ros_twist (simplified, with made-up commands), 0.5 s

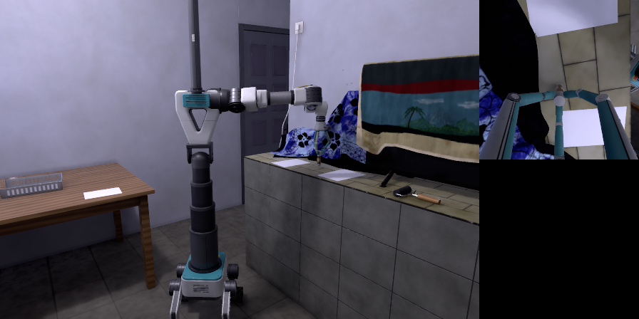R 362 -712 985, 0 0 -100, 4 100 0, 18, tips 0 -15 199, 13 9 198, -14 8 199. Base. Camera -1641 -315 1403, 97 6 -22, 5 -100 -2

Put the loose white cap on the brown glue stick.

twist: {linear: {x: 0.000, y: 0.001, z: 0.027}, angular: {x: 0.00, y: 0.00, z: 0.00}}
gripper: {position: 0.028}
thumb: {thumb_x: 0.000, thumb_y: -0.021, thumb_z: 0.003}
index: {index_x: 0.022, index_y: 0.013, index_z: 0.004}
middle: {middle_x: -0.022, middle_y: 0.013, middle_z: 0.004}
cmd_vel: {linear: {x: 0.000, y: 0.000}, angular: {z: 0.000}}
